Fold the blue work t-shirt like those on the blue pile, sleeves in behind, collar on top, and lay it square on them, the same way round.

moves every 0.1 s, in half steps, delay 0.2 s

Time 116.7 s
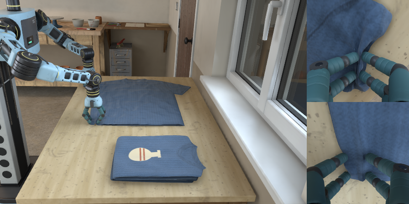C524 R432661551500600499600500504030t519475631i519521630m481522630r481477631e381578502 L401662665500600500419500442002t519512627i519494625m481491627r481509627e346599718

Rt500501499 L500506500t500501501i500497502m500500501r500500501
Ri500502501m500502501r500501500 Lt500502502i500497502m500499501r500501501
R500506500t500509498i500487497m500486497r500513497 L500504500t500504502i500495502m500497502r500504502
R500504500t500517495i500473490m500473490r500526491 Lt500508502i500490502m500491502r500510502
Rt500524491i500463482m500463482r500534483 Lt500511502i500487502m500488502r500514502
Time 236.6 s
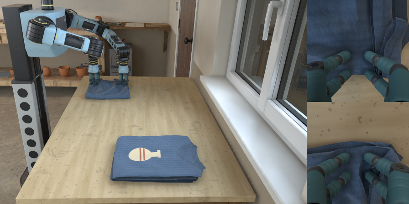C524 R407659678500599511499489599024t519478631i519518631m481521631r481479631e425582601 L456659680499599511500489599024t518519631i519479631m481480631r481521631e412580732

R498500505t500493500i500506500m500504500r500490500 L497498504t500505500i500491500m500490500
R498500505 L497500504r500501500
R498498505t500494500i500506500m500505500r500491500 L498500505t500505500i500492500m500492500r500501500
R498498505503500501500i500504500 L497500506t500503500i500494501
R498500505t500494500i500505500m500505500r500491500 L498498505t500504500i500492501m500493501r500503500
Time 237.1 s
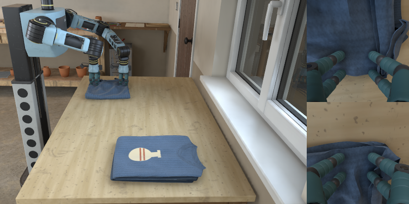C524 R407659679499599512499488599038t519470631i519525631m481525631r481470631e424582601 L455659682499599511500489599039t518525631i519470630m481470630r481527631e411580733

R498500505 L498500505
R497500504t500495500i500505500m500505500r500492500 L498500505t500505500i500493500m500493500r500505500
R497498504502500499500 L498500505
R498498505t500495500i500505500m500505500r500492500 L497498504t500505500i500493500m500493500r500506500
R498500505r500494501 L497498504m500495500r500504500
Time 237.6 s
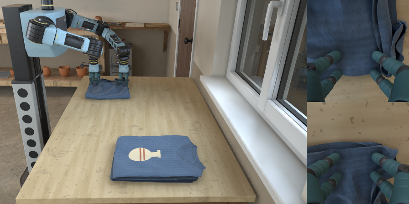C524 R407659681499599512499488599050t519464630i519530631m481530631r481464630e424582602 L455659683499599511500489599050t518531631i519464631m481464631r481530631e410579734

R498500505503500501500t500495501i500505500m500505500r500493501 L497500504t500505500i500493500m500494500r500505500
R498500505m500504500 L498500505i500495500
R498498505t500495500i500506500m500506500r500493500 L498500505t500505500i500494500m500494500r500505500
R497498504503500501500r500494500 L498498505r500504500
R497500504t500495500i500506500m500505500r500493500 L498500505t500505500i500494500m500494500r500506500
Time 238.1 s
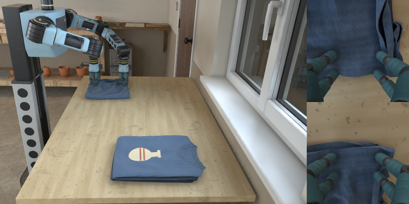C524 R407658682499599513499487599063t519458631i519537631m481537631r481457631e423583603 L455659685499599511500489599064t518538631i519458631m481458631r481537631e410579735

R498500505i500504500m500504500 L498500505r500504500
R498500505503502501500t501495500i500505500m500505500r500493499 L498500505t500505500i500494499m500494500r500505500
R498500505 L497498506r500504500
R497498504t500495499i500505500m500505500r500493499 Lt500504500i500493499m500494500r500505500
R497498504504500498500t500497500r500494500 L498500505502500499500i500495500r500504500
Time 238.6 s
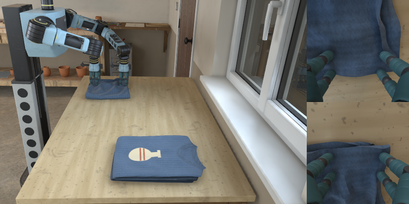C524 R407658684499599514499486599076t519451631i519544631m481543631r481451631e423583604 L455659687499599511500489599077t518545631i519452631m481451631r481543631e409579736

R496500505t500495500i500505500m500505500r500493500 L498500505t500505500i500494500m500494500r500505500
R497500506t500497500m500504500r500494500 L498498505r500504500
R498500505503500501500t500496500i500505500m500506500r500493500 L498498505503500501500t500505500i500494500m500494499r500505500
R498498505i500504500m500504500 L498500505r500504500
Rt500496500i500505500m500505500r500494499 L498500505t500504500i500494500m500494499r500505500
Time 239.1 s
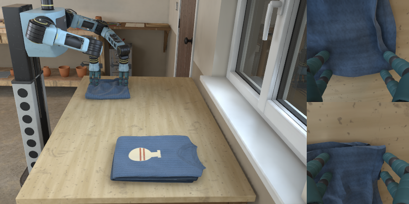C524 R407658685500599515499485599088t519445631i519550631m481549631r481445631e422583604 L455658688500599511500489599089t518550631i519445630m481445631r481549631e408578736

R497500504503500501500i500504500 L498500505i500496500m500496500r500504500
R497500504t499498500r500497499 L497500504
Rt499500500 Li500499500m500499500
Rt500504501i500494501m500495501r500505502 L497500499i500501500m500501500
Rt500511502i500485501m500486501r500516503 Lt500497501i500505502m500506502r500496501
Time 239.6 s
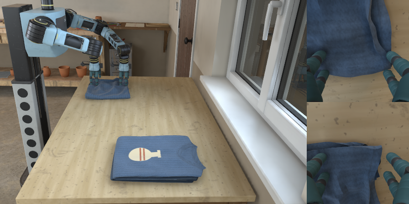C524 R407657687499599516499484599098t518441631i519555631m481555631r481440630e422583605 L455658690499599512500488599099t518555631i519440631m481440630r481555631e408578737

Rt500516502i500477501m500477501r500525503 Lt500493501i500513503m500513503r500489501
Rt500514501 Lt500489501i500519503m500520503r500482501
Ri500491499m500490499r500513500
Rt500506498i500495498m500495498r500508498 Li500509500m500509500r500494500
Rt500505499 Lt500497499i500504499m500504499r500499499
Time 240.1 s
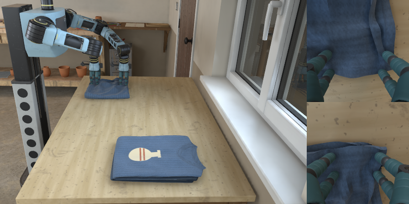C524 R407657687499599516499484599061t518457633i519534632m481534632r481459633e422583605 L455658689499599511500489599078t518546632i519452633m481452633r481543633e408578737

Rt500507499i500496499m500496499r500507498 Lt500497499i500503499m500503499r500499499
R498500501502500499500t500504500i500498500m500498500r500505499 L499500503t500499499i500502499r500500499
R498496505504500500500t500497500i500506501m500506501r500497500e497508499 L498498505t500504500i500497500m500497500r500505500
R498494508t500492500i500512501m500512501r500491501e496510497 L499494510t500510500i500491499m500491499r500513500
R499490510506500499500t500487500i500519500m500519500r500485500 L497490511t500511500i500490499m500489499r500514500
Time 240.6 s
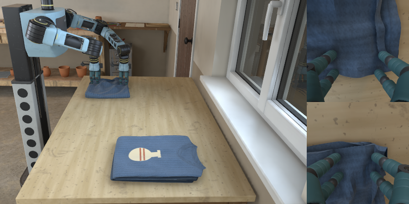C524 R407657687499599517499483599049t518464631i519530631m481530631r481466631e422583605 L455658690499599511500489599069t518542631i519457632m481458632r481539632e408578737

R498486508506502499500t500494500i500511500m500511500r500491500 L499486510502498499500i500491499m500490499r500510499
R497482504t500493499i500510499m500510499r500488499 L498482505i500493499m500493499
R497476499r500493499 L499476498502500499500i500497499m500497499
R500470496t500497500i500503500m500503500r500497500 L498468496i500500499m500500499
R498460492498500501500t500500501i500501500m500501500r500501500 L499458494t500499500i500503501m500504501r500497501
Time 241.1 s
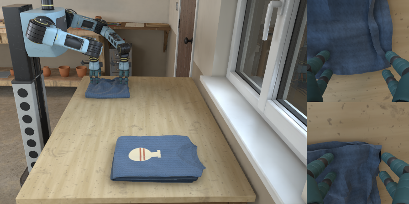C524 R407655689500598520500480598080t518451631i519548631m481548631r481451631e422584605 L455656692499599512499488599092t518553632i519445631m481445631r481553631e407577739

R499454489t500501500 L500452491t500500499i500501500m500501500r500501500
R498452488497500499500t500501500 L500450488i500501500m500501500r500500499
R500456484497500499500 L501454486r500501500
R500464479496500500500t500502500i500496500m500496500r500504500 L502462483t500497501i500504501m500504501r500497501
R501476477496498500500t500508501i500488501m500488501r500512501 L502476478t500498500i500501500m500501500r500499500
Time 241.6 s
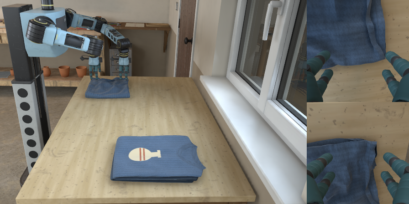C524 R407647688500598520500480598083t518451631i519550631m481550631r481450631e424581603 L455647691500599512499488599090t518553631i519447631m481447631r481553631e407574740

R500488470t500504500i500494500m500494500r500506500 L502488471500498500500t500496501i500504501m500505501r500496501
R498496460496498500500t500513499i500481499m500481499r500519499 L504494461t500488500i500519500m500519500r500482500
R500498447t500499499i500502499m500502499r500498499 L506496449t500497500i500504500m500504500r500497500
R504498436496498500500t500497500r500495500 L506496437t500498500i500503500m500503500r500498500
R505498426t500496500i500507500m500507500r500493500 L508496427497498499500i500496499m500496499r500503499
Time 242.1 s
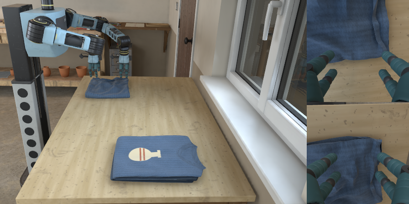C524 R407643683499598517499483598065t518458631i519539631m481539631r481461631e426579600 L456643686500599512499488599077t518547632i519454632m481454632r481547632e409574737

R503500418495498498500e524488441 L508496420
R503500414t500502500i500499500m500499500r500501500 L508498416t500499500i500502500m500502500r500499500e541506443
R503500409495498498500 L508498411t500488499i500518499m500519499r500483499
R503498407t500503500i500496500m500496500r500504500 L509498408497498499500t500496500i500504500m500503500r500496500
R503500407496498500500t500512499i500482498m500482498r500518498 L510498406t500496499i500505499m500505499r500495499
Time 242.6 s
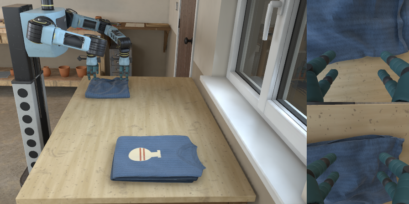C524 R408643666500599515498485599068t518458631i519542631m481542631r481458631e431577588 L458643670499599512498488599071t518544632i519457631m481457631r481544632e416576728

R504500409494500501500t500503500i500495500m500495500r500504500 L509498408i500497500m500496500r500502500
R504500413494498501500i500501500m500501500r500499500 L507498414i500498500
R503500418t500499501i500504501m500504501r500496501 L507498421499498498500t500498500i500499500m500499500r500499500
R502500426496498500500r500498500 L506498428i500501500m500501500r500499500
R500500434t500502500r500501500 L505500435497498499500t500497501i500504500m500504500r500496500
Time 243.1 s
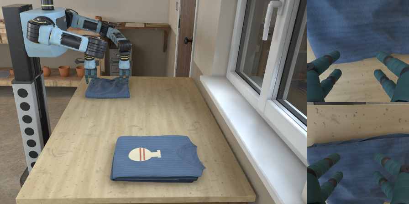C524 R409643647500599512497488599056t518463631i519535631m481535631r481464631e434575572 L460643651499599511497489599059t518538630i519463631m481462631r481538631e424577713

R500502443496500500500r500501500 L506502444t500492500i500513499m500513499r500488499
R501506452t500502500i500497500m500497500r500503500 L505506451t500498500i500503500m500503500r500497500
R501510456497500499500t500501500i500499500m500499500r500501500 L504510457t500501500i500498500m500498500r500502500
R500516459i500499500m500499500r500501500 L503514460r500504500
R501520461e492496465 L503518464i500497500m500497500
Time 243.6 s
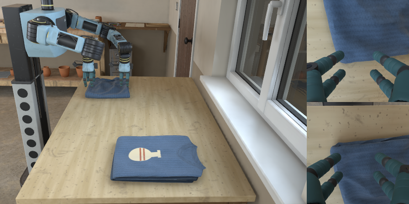C524 R409643635499599510496490599054t518465631i519535631m481535631r481465631e433574559 L461643639499600510496490599047t518532631i519469631m481469631r481531631e427579702

R501522465i500499500m500499500 L502520467i500499500m500499500
R500522468 L501522470
R500520475 L501520477499500498500
Le502500483
R499506494 L499506494
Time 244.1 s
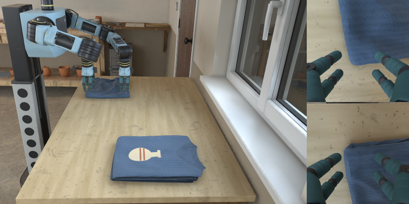C524 R410648627500600510496490599053t518465631i519534631m481534631r481465631e431573552 L462648631499600510496490599053t518535631i519466631m481466631r481534631e427581694

L497500499
hold
hold
hold
hold
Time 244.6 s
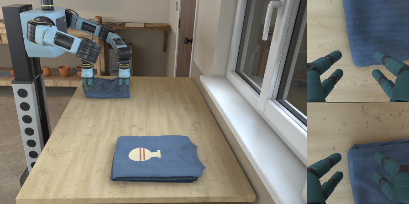C524 R410649625500600510496490599053t518465631i519534631m481534631r481465631e430574550 L462649630500600509495491599053t518535631i519466631m481466631r481534631e427581692

hold
R499500503
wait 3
R498506501 L498506501
R498512501500498500500 L496512502500498500500
R500520500 L496520505500496500500
R502526499 L496526505500494500500
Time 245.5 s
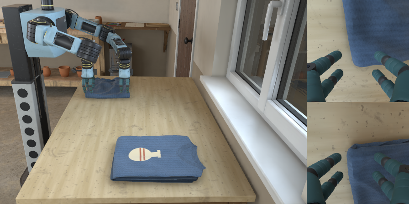C524 R410649626500600509496491599053t518465631i519534631m481534631r481465631e430574550 L462649630500600509495491599053t518535631i519466631m481466631r481534631e427581692

R503530501500498500500 L496530505499494498500
R503532501499496498500 L496532505499494498500
R503532501 L494532506499494498500
R503530501 L494530506499492498500
R503526501500498500500 L496526505
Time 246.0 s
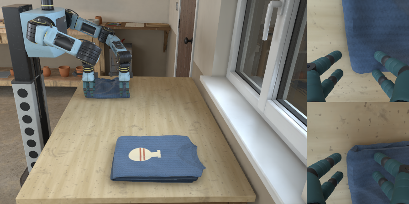C524 R411655626500600509494491599053t518465631i519534631m481534631r481465631e430577551 L462655631500600509492491599053t518535631i519466631m481466631r481534631e426583692

R501522502 L497522504500494500500
R500514500500498500500
hold
L496502502
Rm500501500 Lr500501500
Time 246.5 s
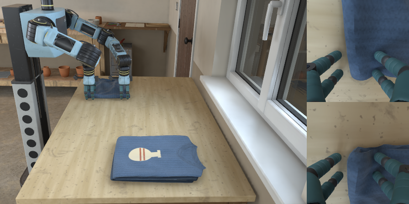C524 R411660626500600509493491599053t518465631i519534631m481534631r481465631e429579552 L461660632499600509488491599053t518535631i519466631m481466631r481534631e425586691

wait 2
Lt501500500
R498502501 L498500501
Ri500500499 L498502501
Rm500500499 Lr500501500
R498502501 L498502501
L498502501
Rt500503500i500496500m500496500r500504500 Lt500496499i500506499m500506499r500494499
Rt500512497i500482497m500482497r500518496 L498502501t500485497i500523495m500523495r500477495
R500502500t500505499i500493500m500493500r500507499 L498502501t499475493i500537487m500537487r500463487
R500502500t500499500i500501501m500502501r500498500 Lt500476493i500533487m500533487r500466487
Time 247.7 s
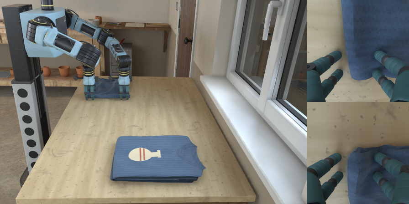C524 R411660626500600509492491599052t518466631i519535630m481534630r481466631e429579552 L461661632499600509488491599051t519534631i519467631m481467631r481533631e425586691

Ri500507502m500508502 L498502501t500487497i500515495m500516495r500483495
Rt500497501i500506501m500508501 L498502501t500496501i500501502m500504501r500495501
R498502501i500505501 L498502501t500499502i500498503m500500502r500499502
Ri500504501m500505501 Li500497503m500499502r500500502
Rt500502500i500497500m500497500r500503500 L498504501t500500501i500497502m500498501r500501501
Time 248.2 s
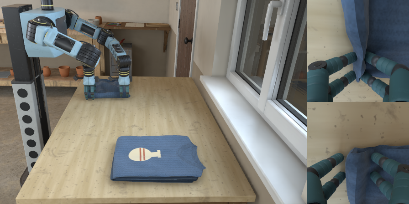C524 R411660626500600509492491599045t518469631i519530631m481530631r481470631e429579552 L461661632500600509487491599007t519515628i519492626m481490627r481510626e425586691

Rt500511497i500482496m500482496r500517496 Lt500505501i500492502m500493502r500507502
R498504501t500505499i500493499m500493499r500506499 L498504501t500511502i500486503m500486503r500515503
Rt500499501i500501501m500501501r500498501 L498502501t500513502i500484502m500485502r500517503
Rm500506502r500493502 Lt500512501m500488501r500516502
R498502501i500506502m500506502 Lt500509501r500514502
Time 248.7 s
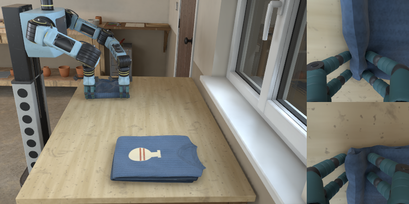C524 R411661626500600509492491599033t518475630i519524630m481524630r481478629e429579552 L461661632499600509488491599025t519521630i519480630m481480630r481517629e425586691

R499502503t500499500i500506501m500506501 Lt500506500m500497500r500511501
Lr500508501
Rt500503500i500497500m500497500r500503500 Lt500497500i500505500m500506500r500496500
Rt500510498i500485497m500485497r500514497 Lt500484496i500523493m500523493r500475493
Rt500504499i500494499m500494499r500506499 Lt500473491i500537483m500537483r500460483
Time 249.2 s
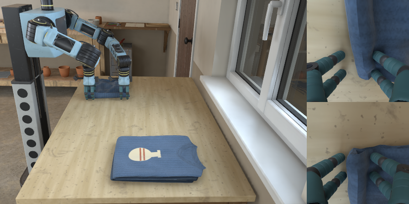C524 R411661626500600509492491599041t518471631i519529631m481528631r481472631e429579551 L461661631499600509488491599043t519531631i519471631m481471631r481532631e425586691

Rt500499500i500501500m500501500r500498500 L499504503t500473489i500536480m500536480r500460480
Rt500501500i500498500m500498500r500501500 Lt500482494i500522489m500522489r500476488
R499504498t500509498i500487497m500487497r500513497 Lt500490498i500512496m500514495r500484494
Rt500517495i500475491m500476491r500525491 Lt500495500i500505500m500507499r500492498
Rt500519493i500471487m500472487r500528487 Lt500497501i500502501m500503500r500495500
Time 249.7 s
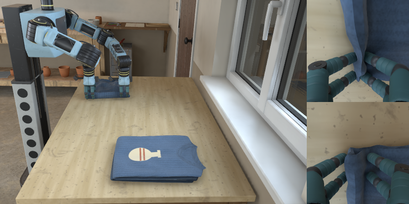C524 R411661626500600509492491599029t518477630i519522630m481522630r481478630e429579552 L461661632499600509487491599005t519513627i519493625m481491626r481510626e425587691

Rt500516494i500475488m500474488r500524488 Lt500498501i500502501m500503500r500496500
Rt500509497i500485494m500482493r500516493 Lt500501501i500497502m500498501r500501501
Rt500514494i500478489m500476488r500523488 Li500498502m500499502r500501502
Lt500496499i500505499m500506499r500495499
Rt500520490i500471481m500469480r500531480 L498504501t500489496i500516493m500517493r500484493
Rt500521489i500469479m500467478r500533478 Lt500480490i500528482m500529482r500472483
